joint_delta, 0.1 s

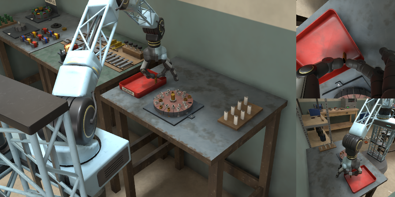R joints -23 60 -8 71 9 49 60, 850 260 865, 0 0 -100, 68 -74 0, 4, tips 0 -17 159, 30 96 176, 0 10 161, -30 96 176. Torso joints 559. Camera -485 -715 1814, 66 52 -54, 58 -81 -7

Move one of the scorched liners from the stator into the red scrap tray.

R500494499502500504500505t500497500i500500500m500503500r500500500
